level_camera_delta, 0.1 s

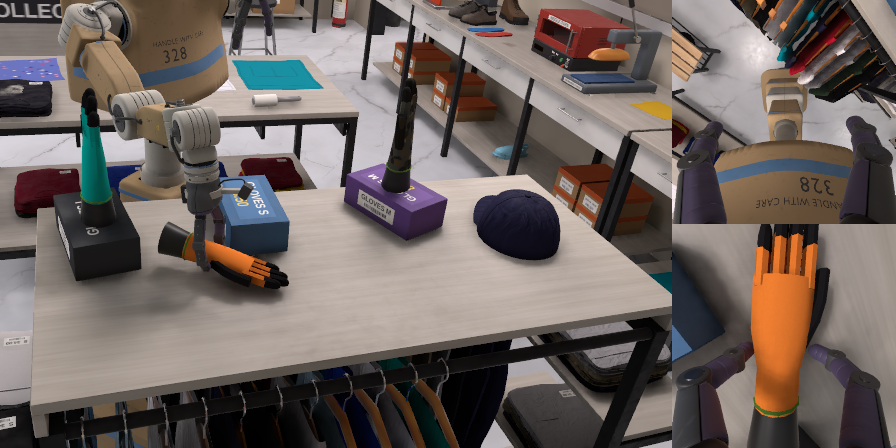R -153 703 1053, 15 98 -14, -18 -11 -98, 56, tips 0 -39 146, 0 34 146. L -151 470 1654, 0 100 0, -44 0 -90, 126, tips 0 75 146, 0 -74 147. Camera 747, 5 50 86, 99 -10 0

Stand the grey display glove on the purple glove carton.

R499467503492512488484t500522495i500469490 L500500500
